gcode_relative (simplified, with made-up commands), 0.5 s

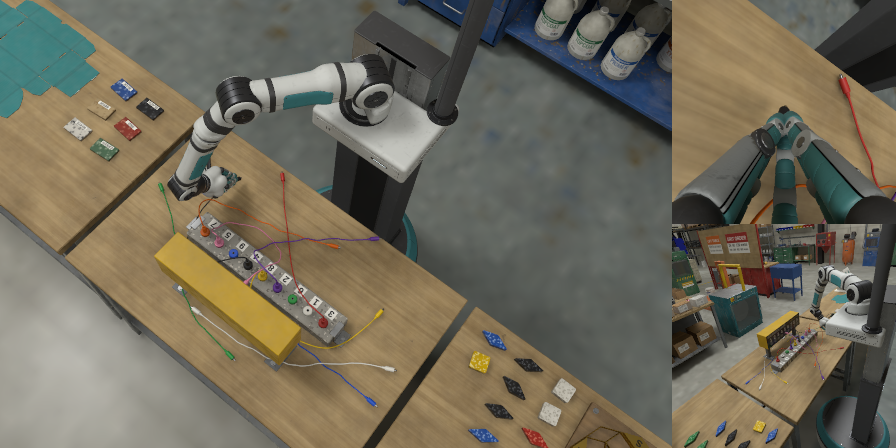R 340 -303 69, -69 6 -72, 30 93 -21, 4, tips 0 -8 151, 10 -3 152, 6 8 152, -5 10 152, -11 -4 152. Base. Camera 1022 525 1965, -37 -22 -90, -61 79 6

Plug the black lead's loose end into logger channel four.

G91 G1 X0.2 Y-0.3 Z0.3 A0.0 B0.0 C0.0 S3.4
M100 (thumb) 0.0 5.0 -5.5
M100 (index) -10.9 4.5 -6.9
M100 (middle) -7.4 -8.8 -6.7
M100 (ring) 6.8 -10.3 -6.5
M100 (little) 11.0 3.8 -6.4
